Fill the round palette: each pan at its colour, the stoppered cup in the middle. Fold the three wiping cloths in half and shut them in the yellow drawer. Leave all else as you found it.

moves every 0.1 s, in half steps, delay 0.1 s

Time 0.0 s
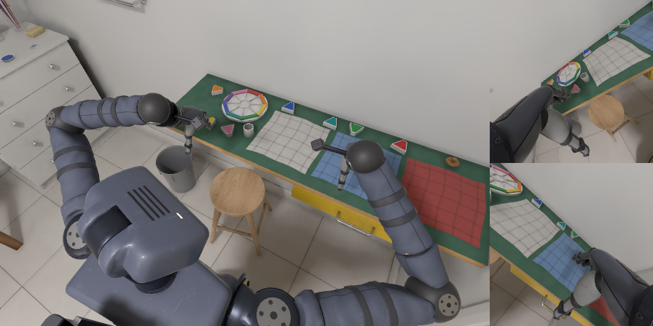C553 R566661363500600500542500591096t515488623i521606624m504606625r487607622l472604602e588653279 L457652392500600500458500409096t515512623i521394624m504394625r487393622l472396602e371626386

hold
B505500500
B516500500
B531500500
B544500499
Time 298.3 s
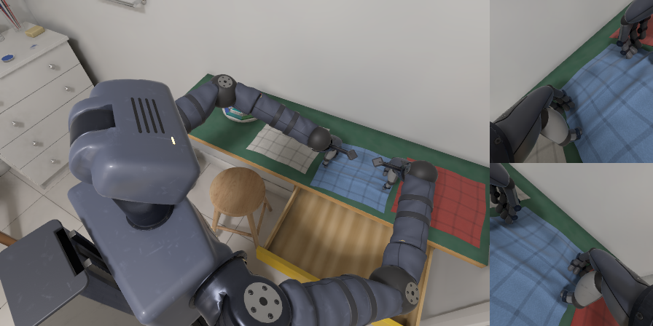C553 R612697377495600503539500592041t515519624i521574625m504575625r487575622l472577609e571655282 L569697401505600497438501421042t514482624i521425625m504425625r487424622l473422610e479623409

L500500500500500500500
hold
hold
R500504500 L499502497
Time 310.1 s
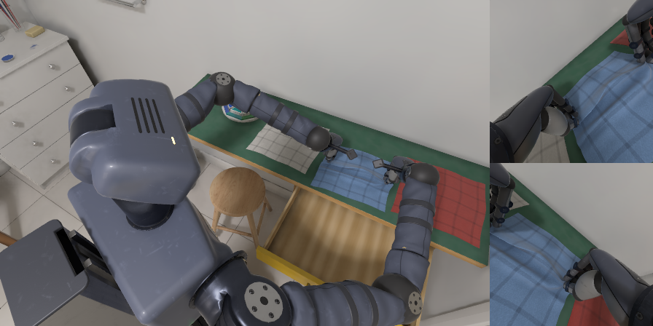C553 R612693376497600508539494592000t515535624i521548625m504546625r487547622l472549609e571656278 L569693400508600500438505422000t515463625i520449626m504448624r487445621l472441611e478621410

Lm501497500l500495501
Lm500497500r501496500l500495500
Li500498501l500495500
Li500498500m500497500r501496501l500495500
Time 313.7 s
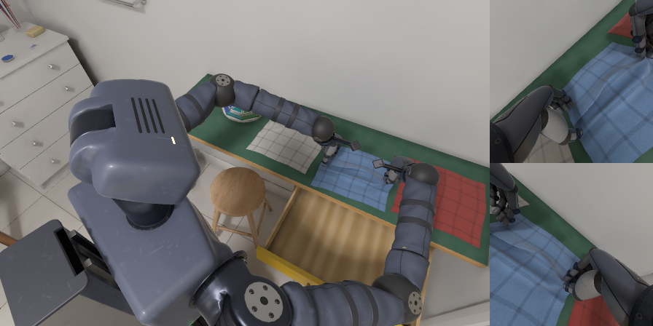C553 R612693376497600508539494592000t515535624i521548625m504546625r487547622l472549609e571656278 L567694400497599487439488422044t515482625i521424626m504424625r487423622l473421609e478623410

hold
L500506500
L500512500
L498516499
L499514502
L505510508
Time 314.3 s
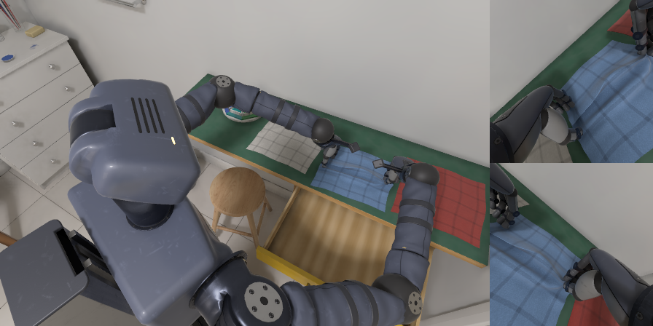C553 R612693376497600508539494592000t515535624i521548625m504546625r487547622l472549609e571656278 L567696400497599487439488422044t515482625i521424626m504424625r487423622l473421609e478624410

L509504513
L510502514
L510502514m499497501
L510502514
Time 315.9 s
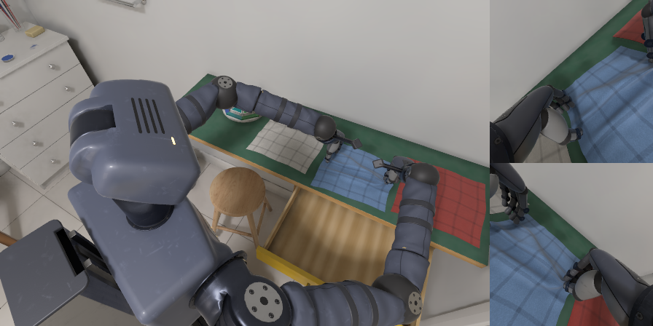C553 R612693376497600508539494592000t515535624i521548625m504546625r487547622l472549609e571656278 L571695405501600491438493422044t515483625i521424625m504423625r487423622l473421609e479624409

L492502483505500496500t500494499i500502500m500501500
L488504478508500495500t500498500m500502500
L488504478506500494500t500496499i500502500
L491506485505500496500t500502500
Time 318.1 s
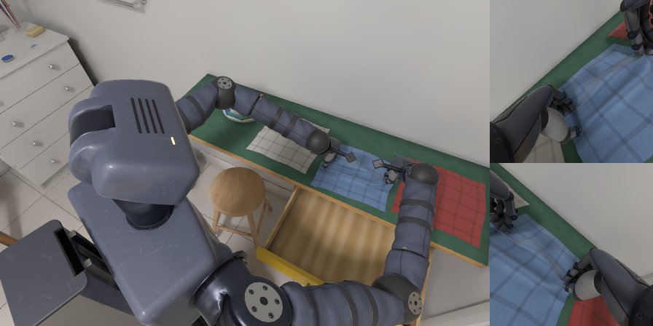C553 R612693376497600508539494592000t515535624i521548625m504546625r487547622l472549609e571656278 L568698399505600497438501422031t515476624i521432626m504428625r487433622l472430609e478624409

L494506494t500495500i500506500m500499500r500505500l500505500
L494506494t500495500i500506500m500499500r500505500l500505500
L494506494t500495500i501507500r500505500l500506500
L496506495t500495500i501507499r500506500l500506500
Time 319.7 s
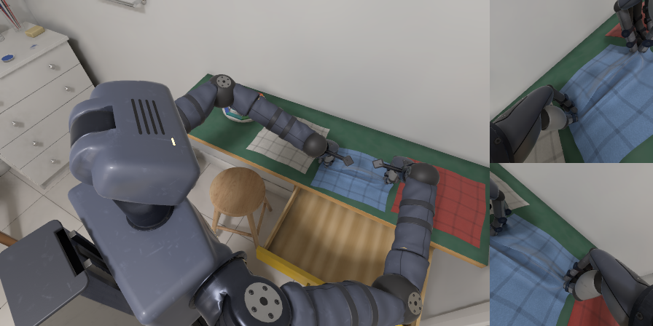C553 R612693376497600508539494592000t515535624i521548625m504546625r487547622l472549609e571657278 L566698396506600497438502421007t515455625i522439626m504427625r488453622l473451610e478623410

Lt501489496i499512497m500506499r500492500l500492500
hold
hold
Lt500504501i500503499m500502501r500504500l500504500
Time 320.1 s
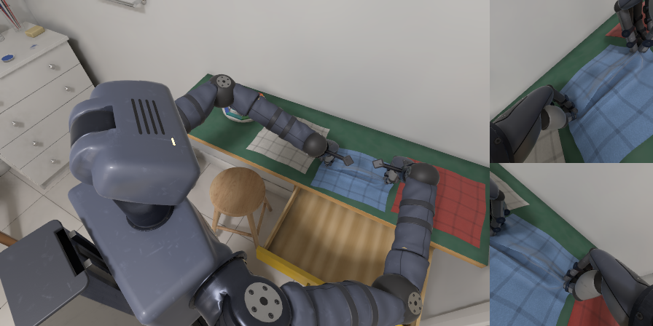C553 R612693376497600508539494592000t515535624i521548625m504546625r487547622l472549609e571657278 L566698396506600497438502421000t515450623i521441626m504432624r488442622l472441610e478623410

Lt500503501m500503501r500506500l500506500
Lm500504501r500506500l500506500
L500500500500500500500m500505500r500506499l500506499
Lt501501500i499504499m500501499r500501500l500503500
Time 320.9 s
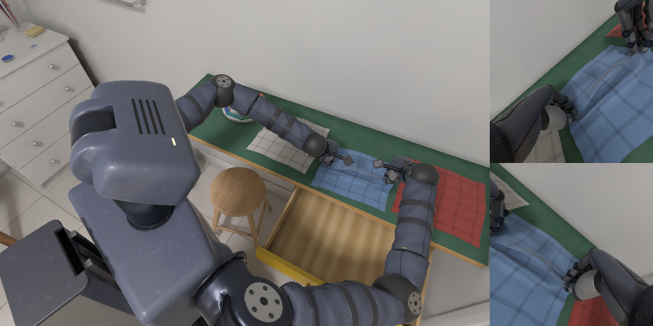C553 R612693376497600508539494592000t515535624i521548625m504546625r487547622l472549609e571657278 L566698396506600497438502421000t514452623i521444626m504436625r488446622l472444609e478623410

hold
L500496500t502497499i500505498m499500500r500498500l500498500
L500490500t502510501i500497499m500498500r500492500l500492500
L500486500t502521502i500490500m500495501r500491499l500491500
L500484500t501522501i500489500r500491500l500492500
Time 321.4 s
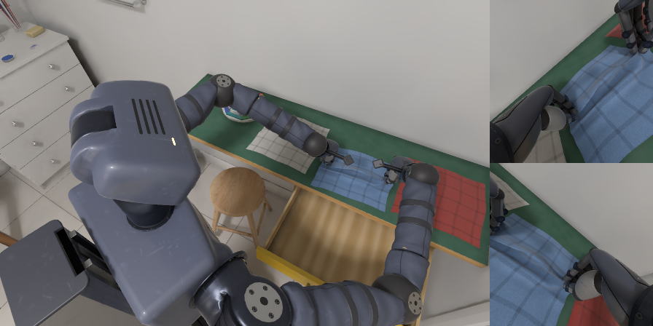C553 R612693376497600508539494592000t515535624i521548625m504546625r487547622l472549609e571657278 L566698396506600497438501421000t513452623i521443626m504437624r488444622l472442609e478623410

L500488500r500492500l501493500
hold
Lt500502500
Li500499500
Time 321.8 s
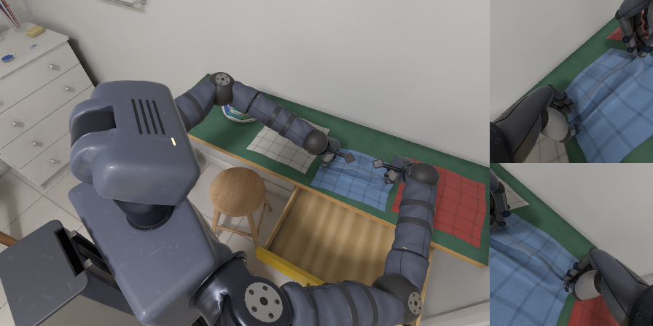C553 R612693376497600508539494592000t515535624i521548625m504546625r487547622l472549609e571657278 L566695396506600497438502421026t515474624i521433625m504432625r488432621l472431609e478622410

hold
L501500503497500501500
L502498508495500504500
L504498512493500507500
L504500512491500506500
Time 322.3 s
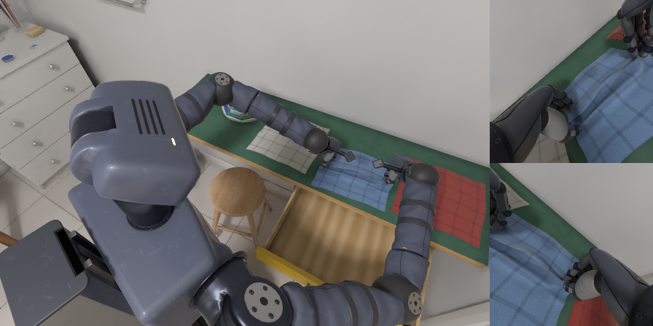C553 R612693376497600508539494592000t515535624i521548625m504546625r487547622l472549609e571657278 L566695397505600495438499421028t515475624i521432625m504432625r488431621l473430609e477622410

L504500509491500506500
L502500511491500506500
L504500512491502506500
L504500512491502506500
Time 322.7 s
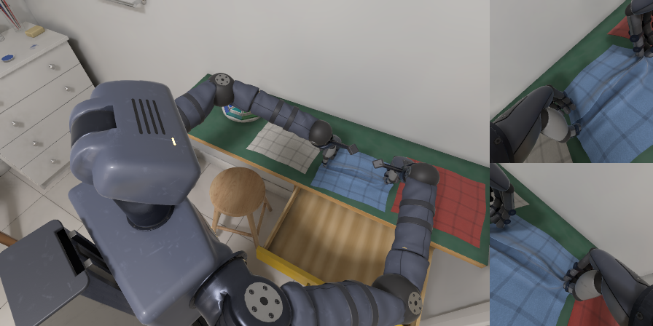C553 R612693376497600508539494592000t515535624i521548625m504546625r487547622l472549609e571657278 L567695399499599489439491422028t515475624i521432625m504432625r488431621l473430609e478623410

L503500507495500504500
L501500503
hold
hold
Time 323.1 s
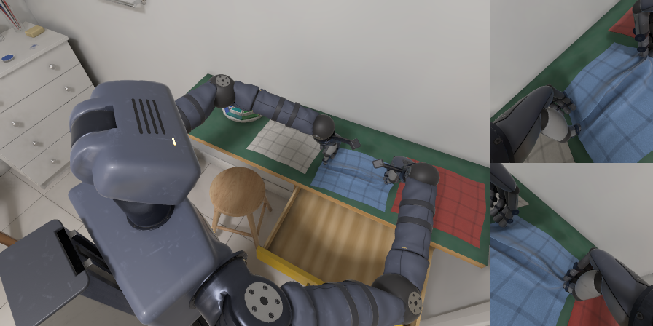C553 R612693376497600508539494592000t515535624i521548625m504546625r487547622l472549609e571657278 L568695401496599485438486422028t515475624i521432625m504432625r488431621l473430609e478623410

hold
L500506500
L500512500
L500514500
L501512503
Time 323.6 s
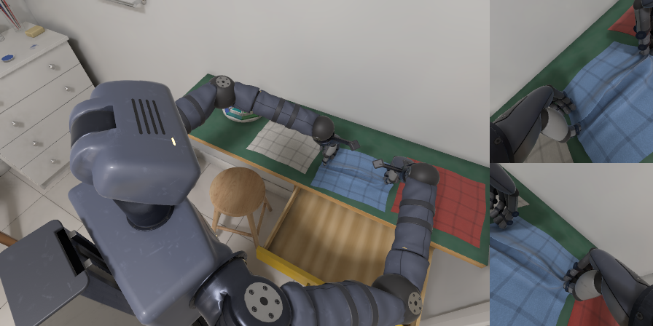C553 R612693376497600508539494592000t515535624i521548625m504546625r487547622l472549609e571657278 L568697401496599485438486422028t515475624i521432625m504432625r488431621l473430609e478624410

L503508507
L507504511
L509502513
L509502513m500497501e509496494
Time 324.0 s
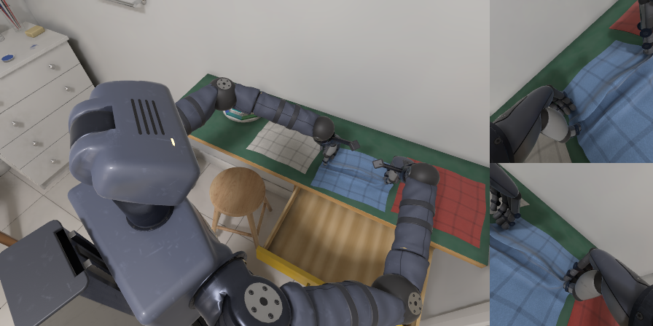C553 R612693376497600508539494592000t515535624i521548625m504546625r487547622l472549609e571657278 L568698402496599485438486422027t515475624i521432625m504434625r488431621l473430609e478625409

L510502514
L511502512m500496501
L510502511m500495502
L510500511i500498501
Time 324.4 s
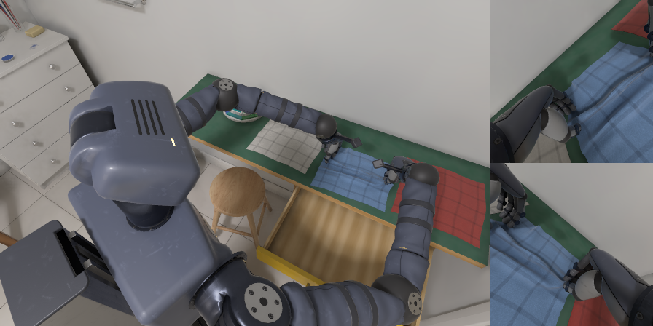C553 R612693376497600508539494592000t515535624i521548625m504546625r487547622l472549609e571657278 L570698405496599485438486422026t515475624i521433625m504434624r488431621l473430609e480625408

L506496509501500498500m500495502
L502492504504500498500m500495501
L500490500505500496500m500496501
L499488497505500496500i500501500m500500499
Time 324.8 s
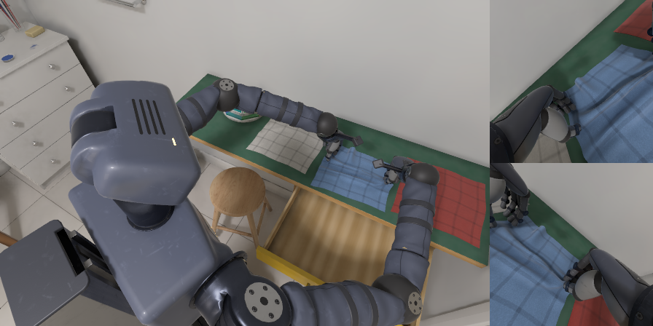C553 R612693376497600508539494592000t515535624i521548625m504546625r487547622l472549609e571657278 L572697406497599487438488422030t515475624i521431626m504429626r488431621l473430609e480625408

L498490496504500498500m500502499
Lm500503499
L500500500m500502500
hold
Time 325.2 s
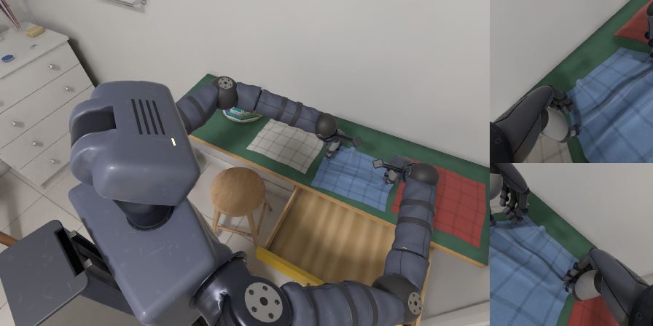C553 R612693376497600508539494592000t515535624i521548625m504546625r487547622l472549609e571657278 L571695406499599489438491422028t515475624i521432626m504431625r488431621l473430609e480624408

L499500497
L498500492502500497500
L498500485506500494500
L497500482509500494500
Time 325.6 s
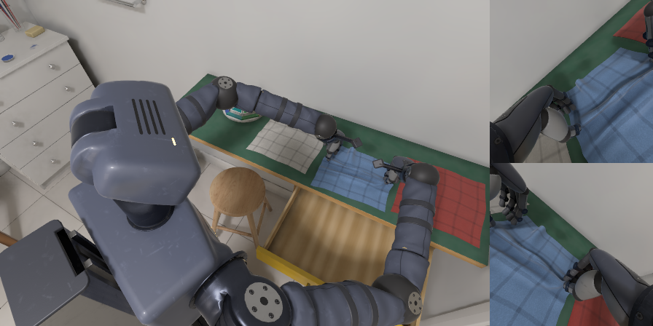C553 R612693376497600508539494592000t515535624i521548625m504546625r487547622l472549609e571657278 L571696405500600490438493422028t515475624i521432626m504432625r488431621l473430609e479624408

L497500479509500494500
L497500479506500494500
L496502481506500494500
L497506486505500496500
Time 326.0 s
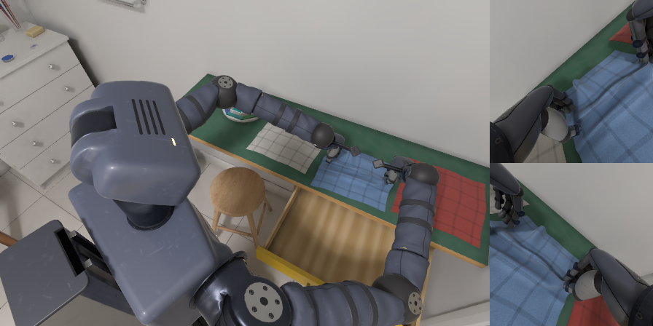C553 R612693376497600508539494592000t515535624i521548625m504546625r487547622l472549609e571657278 L571695401505600496438500422028t515475624i521432626m504432625r488431621l473430609e479623408

L497508493
L499506497
hold
hold
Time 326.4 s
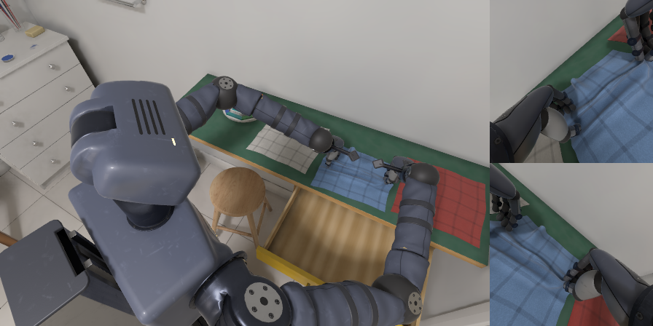C553 R612693376497600508539494592000t515535624i521548625m504546625r487547622l472549609e571657278 L571697400506600498438502422028t515475624i521432626m504432625r488431621l473430609e480624408

hold
L500504500
L499508502
L499510502
L499508502
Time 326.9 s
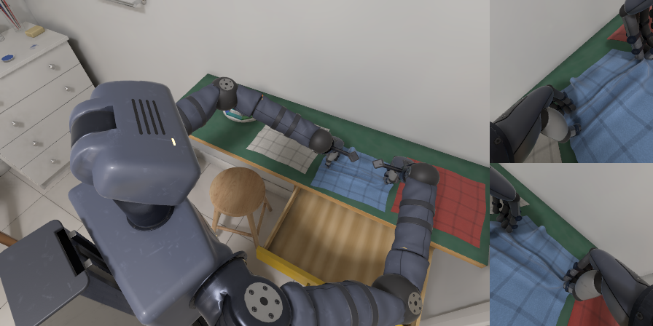C553 R612693376497600508539494592000t515535624i521548625m504546625r487547622l472549609e571657278 L571698400506600498438502422028t515475624i521432626m504432625r488431621l473430609e480624408

hold
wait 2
Lt500495500i500507499m500505500r500505500l500505500
hold
Lt500495500i500506500m500505500r500505500l500505500
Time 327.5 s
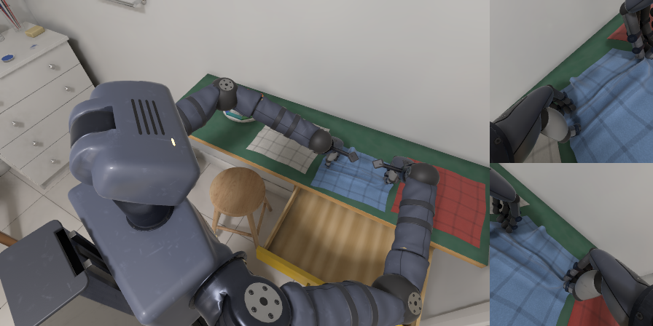C553 R612693376497600508539494592000t515535624i521548625m504546625r487547622l472549609e571657278 L571698400506600498438502422027t515475625i521434626m504433625r488432621l473431610e480625408

Lt500494500i500504500m500505500r500505500l500506500
Lt500493499i500505500m500505500r500505500
Lt501497499i500506500m500505500r500505500l500506500
Li500505500m500506500r500505500l500506500
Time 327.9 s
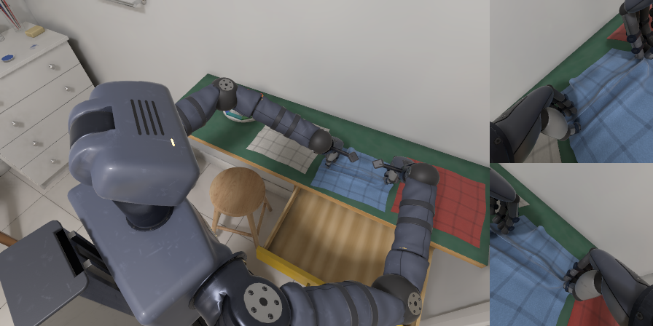C553 R612693376497600508539494592000t515535624i521548625m504546625r487547622l472549609e571657278 L571698399506600497438502422017t514473625i521441625m504439626r488439622l473438610e480625408

Li500506500m500506500r500505500l500506500
Li500506500m500506500r500505500l500506500
Li500506499m500500499r500505500l500506500
Lt500498500i500502499m500502499r500508500l500505499
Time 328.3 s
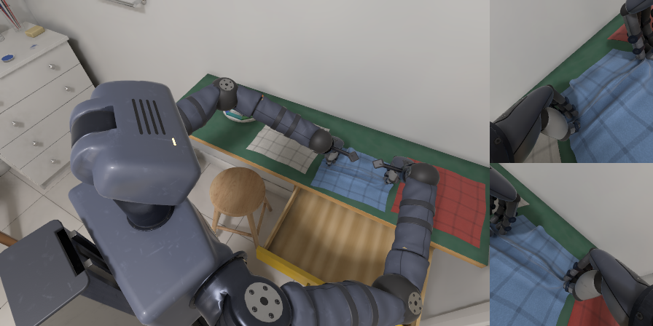C553 R612693376497600508539494592000t515535624i521548625m504546625r487547622l472549609e571657278 L571698400507600498438502422009t515470624i521448626m504444626r488445622l472446610e480625408

Lt500493499i500503499m500503499
Lt500494500m500505500
Lt500495501m500501500
Lt499495500
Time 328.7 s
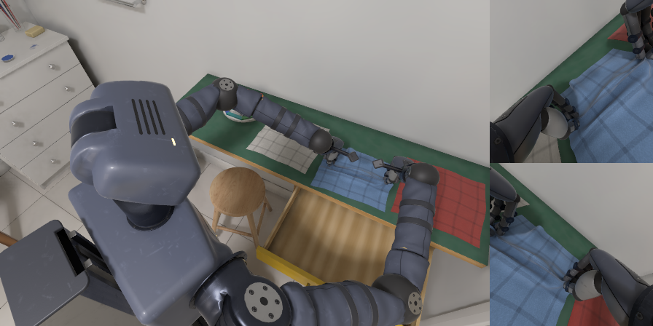C553 R612693376497600508539494592000t515535624i521548625m504546625r487547622l472549609e571657278 L571698400507600498438502422003t516466624i521451625m504445626r488453622l472451609e480625408

Lt499493499m500499499
Lt500492499
Lt500495499i499502500m500501500
Lt500491497i499505498m500503499
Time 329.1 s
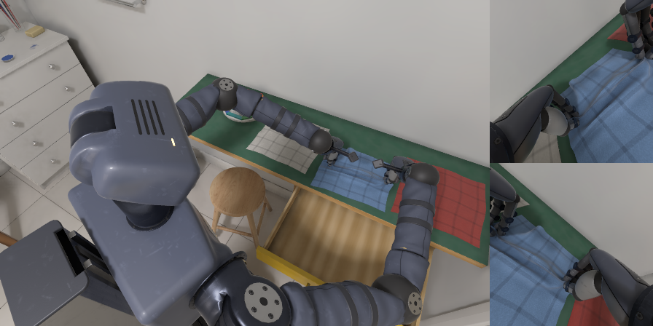C553 R612693376497600508539494592000t515535624i521548625m504546625r487547622l472549609e571657278 L571698400506600498438502422002t515464625i521449626m504445625r488453622l472451609e480625408

L500506500t500491497i499507498
hold
Lm500501500
hold
hold
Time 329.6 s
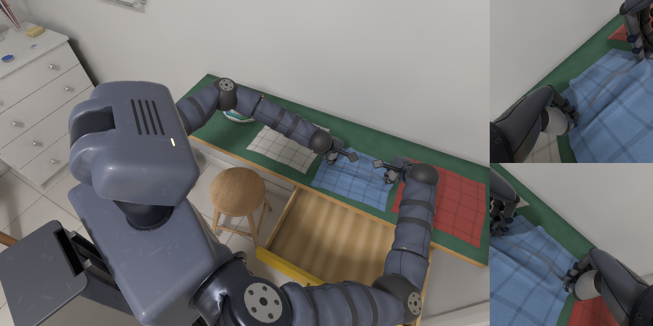C553 R612693376497600508539494592000t515535624i521548625m504546625r487547622l472549609e571657278 L571698400506600498438502422000t515463625i521449626m504447625r488453622l472451609e480625408

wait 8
L499502502
L499498502
L500490500e500486500
L500482500
L500478500
L498482499
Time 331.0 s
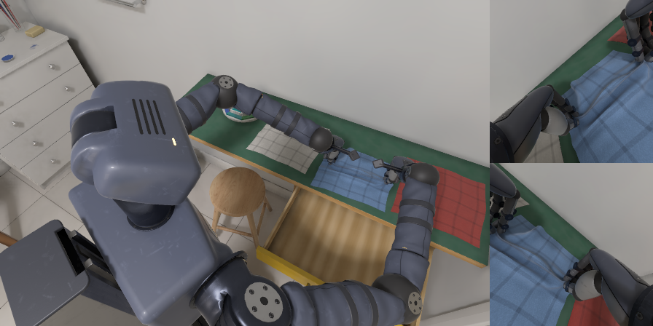C553 R612693376497600508539494592000t515535624i521548625m504546625r487547622l472549609e571657278 L571696400506600498438502422000t515463625i521449626m504447625r488453622l472451609e480623408

L500486500
L500492500
L500496500
hold
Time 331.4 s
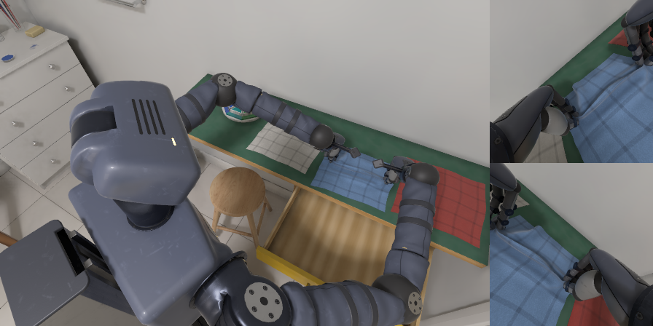C553 R612693376497600508539494592000t515535624i521548625m504546625r487547622l472549609e571657278 L571693400506600498438502422000t515463625i521449626m504447625r488453622l472451609e479621409

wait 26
R498492499 L500492500
R498484499 L498484499
R499472497 L498472499503500499500
R498464496 L498466496
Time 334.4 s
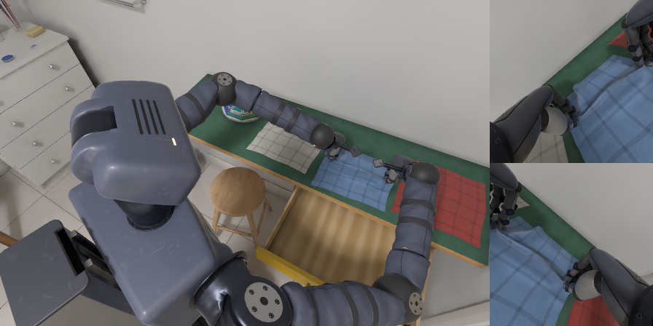C553 R612692376497600508539494592000t515535624i521548625m504546625r487547622l472549609e571656278 L571692400506600498438502422000t514463625i521449626m504447625r488453622l472451609e479620409

R496460495 L499460494501500498500
R497460498 L499460497501500498500
R497460498 L498460499e497474501
R498460496 L497460498e498470499
